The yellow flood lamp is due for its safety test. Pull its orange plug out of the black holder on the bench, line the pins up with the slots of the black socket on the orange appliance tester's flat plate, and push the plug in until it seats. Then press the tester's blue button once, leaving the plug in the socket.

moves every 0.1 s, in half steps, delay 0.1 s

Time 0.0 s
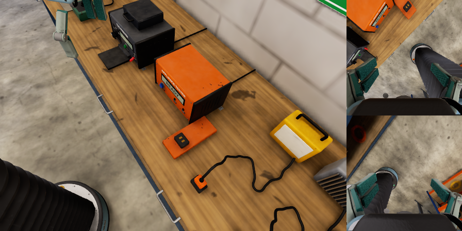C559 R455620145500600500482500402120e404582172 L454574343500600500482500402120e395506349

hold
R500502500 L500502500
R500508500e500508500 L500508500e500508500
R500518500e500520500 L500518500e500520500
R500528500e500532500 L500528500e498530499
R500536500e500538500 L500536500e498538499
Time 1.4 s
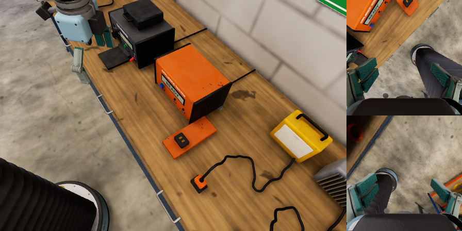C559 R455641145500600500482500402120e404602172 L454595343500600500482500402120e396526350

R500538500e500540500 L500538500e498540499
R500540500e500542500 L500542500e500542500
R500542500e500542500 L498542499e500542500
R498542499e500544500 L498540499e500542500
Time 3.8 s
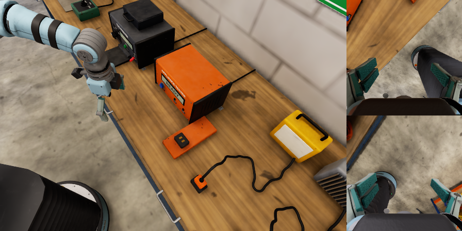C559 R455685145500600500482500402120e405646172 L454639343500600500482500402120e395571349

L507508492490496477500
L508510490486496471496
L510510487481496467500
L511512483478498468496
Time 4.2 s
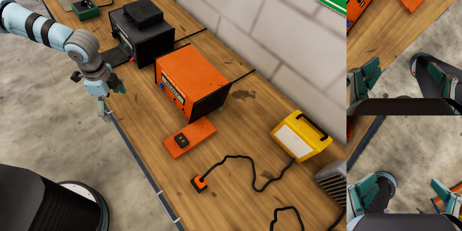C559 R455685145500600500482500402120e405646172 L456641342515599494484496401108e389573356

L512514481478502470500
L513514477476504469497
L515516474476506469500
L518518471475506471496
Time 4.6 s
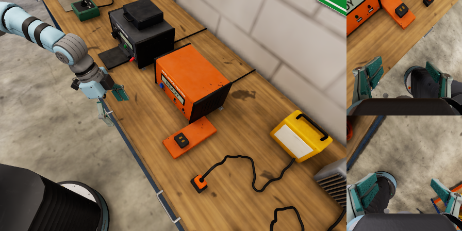C559 R455685145500600500482500402120e405646172 L459644337540588476480482404101e380589375

L523520468477508471500
L529520466478508470496
L536520463480508468500
L544520459481506467497e533646509
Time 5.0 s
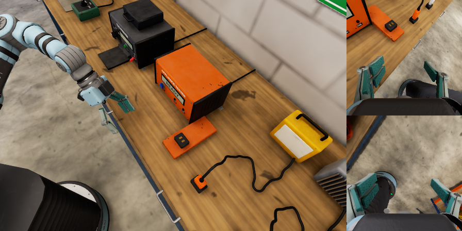C559 R455685145500600500482500402120e404646172 L463647331554575461471473408092e381609384

L552522456484502466500e544660487
R500502500 L559520455485498466496e553670465
L565518455488492470500e559660439
R500502500 L569520452490486472497
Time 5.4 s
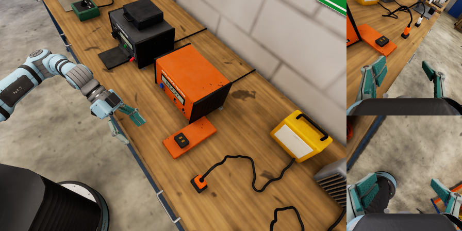C559 R455685145500600500482500402120e405647172 L473651323568555451462470413085e389642382

L569520452492480477500
L566518453492476482496
L563518454494472489500
L562518453496470494496
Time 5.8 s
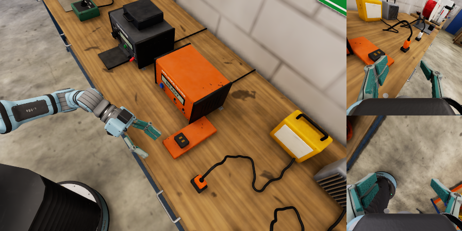C559 R455685145500600500482500402120e405647172 L488655312581540457467470411078e402670361

L556520451497468501500
L552520450500468506497
L547520448502468512500
L542518448504468517496
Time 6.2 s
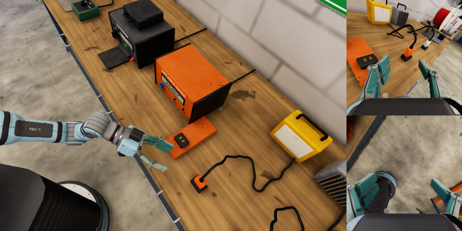C559 R455685145500600500482500402120e405647172 L500658302588538473485468406070e412681331

L539518451505466519500
L536516454510466519496
L533514461514466519500
L530512467517466517500
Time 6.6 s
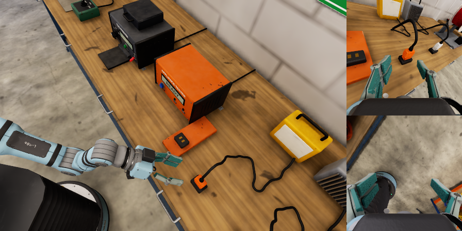C559 R455685145500600500482500402120e405647172 L509661292587549494510471405062e418676303

L530512473520466514500
L528510479524468510500
L524510482526472504500
L521508485526478500500
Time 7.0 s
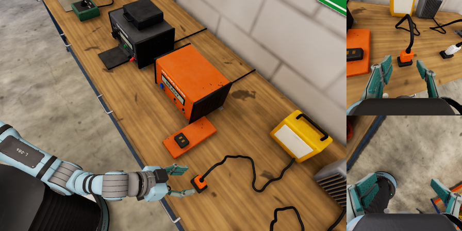C559 R455685145500600500482500402120e405647172 L516663286580557522535486407062e422664287

L515508489520484497500
L509508493516490498500
L505508498509496499500
hold
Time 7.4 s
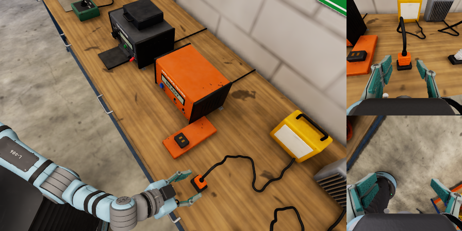C559 R455685145500600500482500402120e405647172 L519663282576551540547499412062e423656281

hold
hold
hold
hold
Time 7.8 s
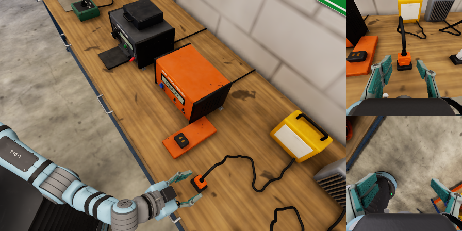C559 R455685145500600500482500402120e405647172 L519664282576550541547500412062e423655281

hold
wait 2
L512506509500500500495
L524510516501502498491
L534516522
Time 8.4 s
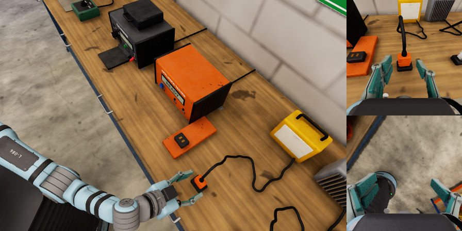C559 R455685145500600500482500402120e405647172 L521665283576550541547500412055e424655281

L537520521
L532518517
L523512511
L512506507
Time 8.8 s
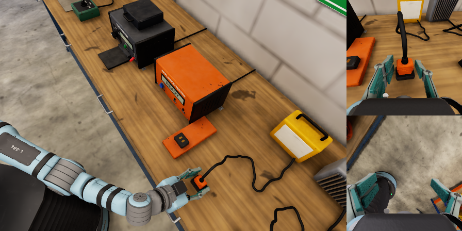C559 R455685145500600500482500402120e405647172 L528668287577549541547500412053e428650285

hold
hold
L500500500500502500471
hold
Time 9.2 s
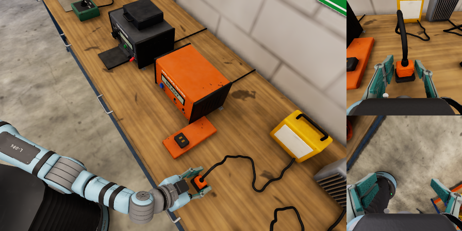C559 R455685145500600500482500402120e405647172 L529669288577550540546500411053e429648286

hold
hold
hold
hold
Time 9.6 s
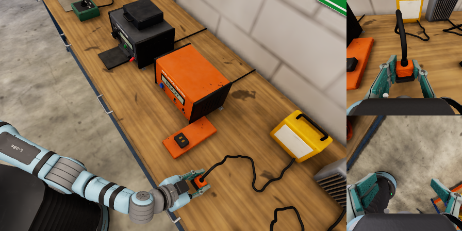C559 R455685145500600500482500402120e405647172 L529669288577549540546500411037e429648286

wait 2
L499490502
L499480502
L499466502
L495458507
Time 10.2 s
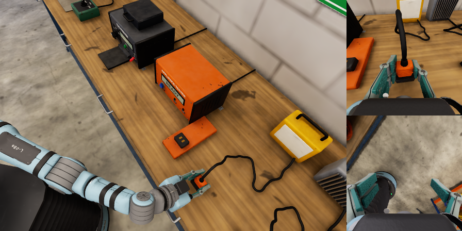C559 R455685145500600500482500402120e405647172 L529668288577550541546501411035e429648286

L487460527
L479464552
L474474576500498500500
L468484591
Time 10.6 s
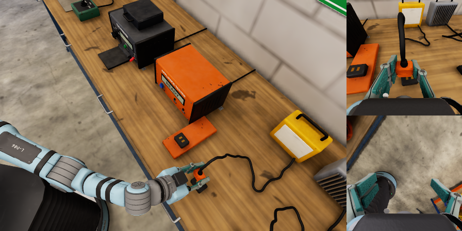C559 R455685145500600500482500402120e405647172 L527660293577550539545500411035e429652289

L465494598502494501500
L464502596502492501500
L464504596500490500500
L468506586500490500500
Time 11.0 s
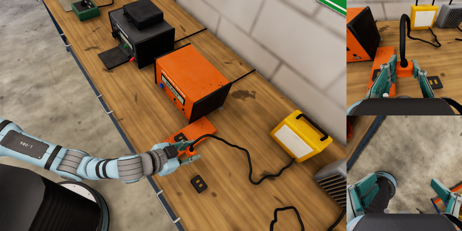C559 R455685145500600500482500402120e405647172 L520658312577550540547500411035e427663299

L475504568502492501500
L483502547
L490500524
L495500507501496498500
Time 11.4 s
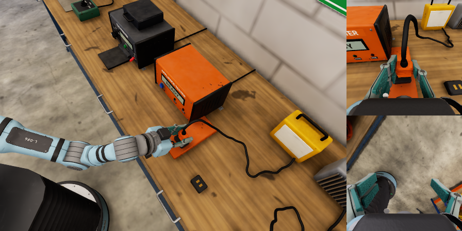C559 R455685145500600500482500402120e405647172 L515659326575550543550500413035e425668308

hold
hold
hold
hold
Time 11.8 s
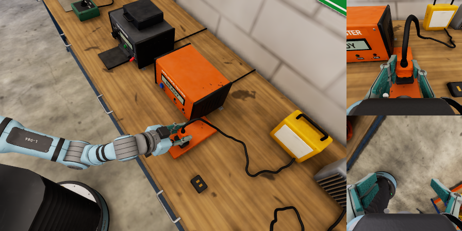C559 R455685145500600500482500402120e405647172 L515660327574550545551500414035e425668308

L497496501
hold
L497496501
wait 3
L500506500500496500500
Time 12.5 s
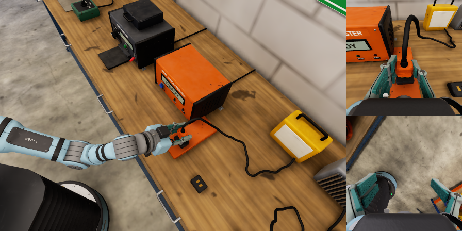C559 R455685145500600500482500402120e405647172 L515659327574550545551500414035e425668309

L500516500500494500500
L500520500501494498500
L498520499501494498500
L497518501
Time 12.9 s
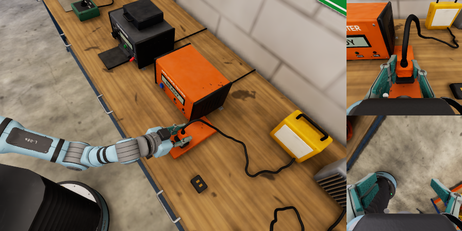C559 R455685145500600500482500402120e405647172 L515663327573549547554500416035e425669308

L497518501
L499518502
L499522502
L499514502
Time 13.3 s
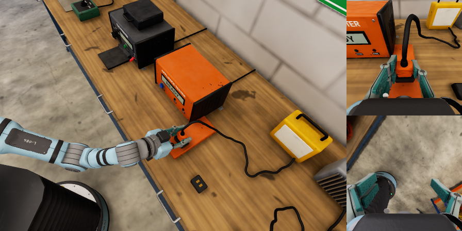C559 R454685145500600500482500402120e405647172 L515664326573548549555500417035e424670307

L499506502497500503500
L499500502
L499494502
hold
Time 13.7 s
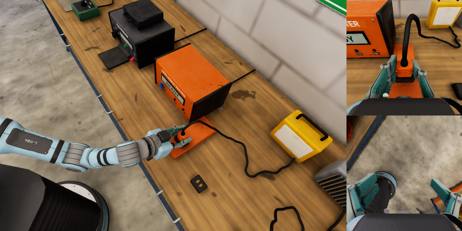C559 R455685145500600500482500402120e405647172 L515664326572549548555501417035e424670307

L499492502
hold
hold
L497498501500500500500
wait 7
L500498500500500500521
hold
hold
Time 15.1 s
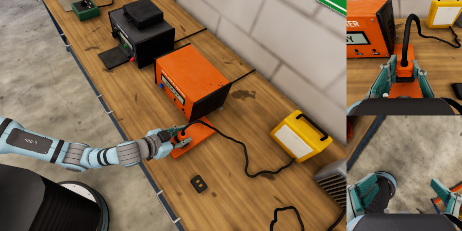C559 R455685145500600500482500402120e405647172 L515664326572549548555501417035e424670307

hold
L500502500
hold
L494498498
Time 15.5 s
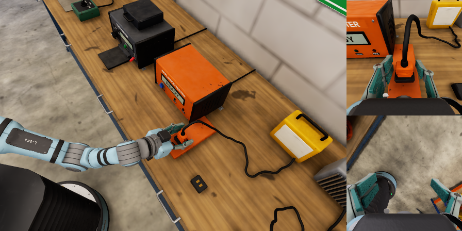C559 R455685145500600500482500402120e405647172 L515664327572549548555501417056e424669307

L478492489498500499500
L458486481498500499497
L435484489
L421488510499500502492
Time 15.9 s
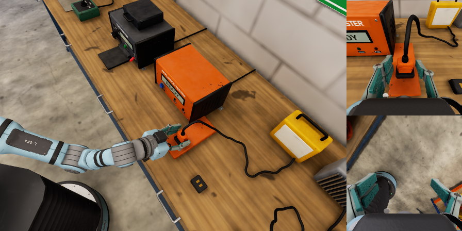C559 R455685145500600500482500402120e405647172 L511663325573549548555500417054e422672305

L424498550499498504500
L436506584498498506489
L450514605496498509500
L456520612494498510484
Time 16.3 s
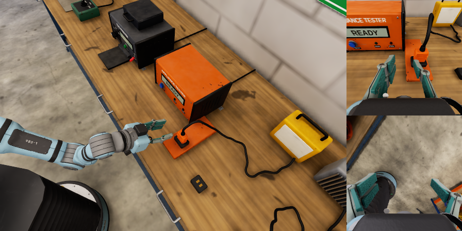C559 R455685145500600500482500402120e405647172 L496661332573550547555499416039e417679314

L459522609493498512500
L458522610492498514483
L459522609492498516500
L462522607490498513485
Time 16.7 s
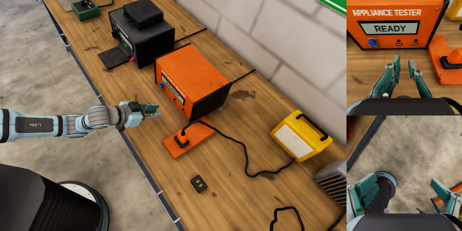C559 R455685145500600500482500402120e405647172 L487666355568558545555500416015e410676345

L474520604490498513500
L492516591494498510500
L515510571495500507500
L531502547
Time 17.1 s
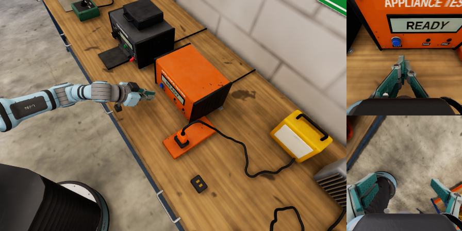C559 R455685145500600500482500402120e405647172 L483670376563566542556500417000e398662370

L530498527
L520500514
L514500508
L512498507
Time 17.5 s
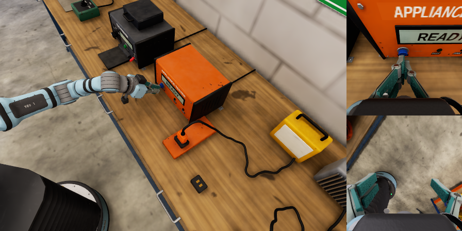C559 R455685145500600500482500402120e405647172 L488671383562567541556499417000e400661369

hold
hold
L509500506
hold
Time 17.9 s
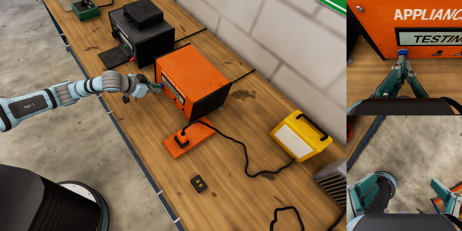C559 R455685145500600500482500402120e405647172 L488671383562567541556499417000e401661368

hold
L495500496
L482498486503500499522
L465494473
L453484466500500500540
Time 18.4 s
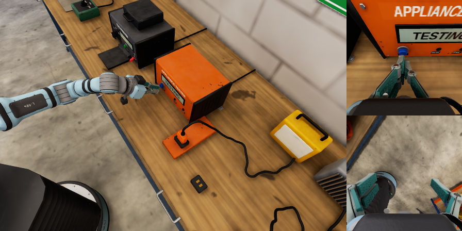C559 R455685145500600500482500402120e405647172 L486671382562567542556500417004e399661370

L448474464499500502540
L451470467499500502540
L463474474499500502536
L476482484
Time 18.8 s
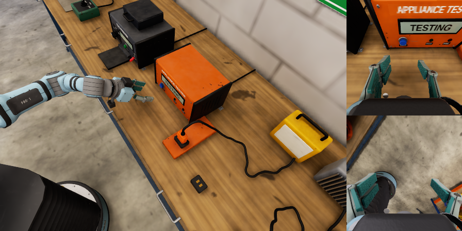C559 R455685145500600500482500402120e405647172 L476665375562566542556500417075e394656376

L487492490
hold
hold
hold
hold
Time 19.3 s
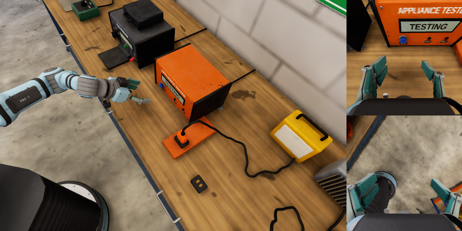C559 R455685145500600500482500402120e405647172 L473663373562566542556500417085e393653377

L500498500
L503498499
hold
hold
hold
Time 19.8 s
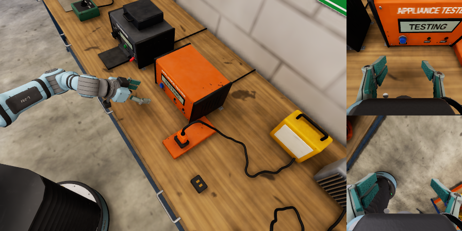C559 R455685145500600500482500402120e405647172 L474663373562567542556500417085e393654377

hold
hold
hold
hold
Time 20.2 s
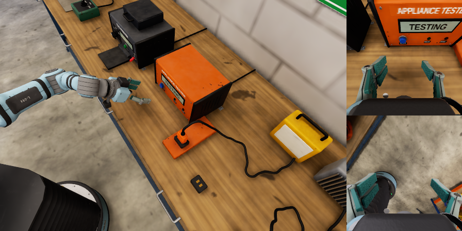C559 R455685145500600500482500402120e405647172 L474663373562567542556500417085e393654377

hold
hold
hold
hold
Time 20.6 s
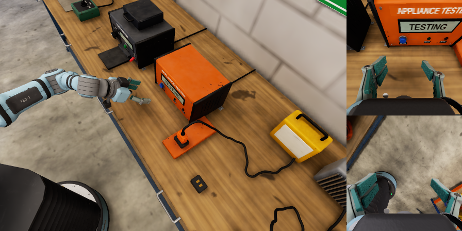C559 R455685145500600500482500402120e405647172 L474663373562567542556500417085e393654377

done
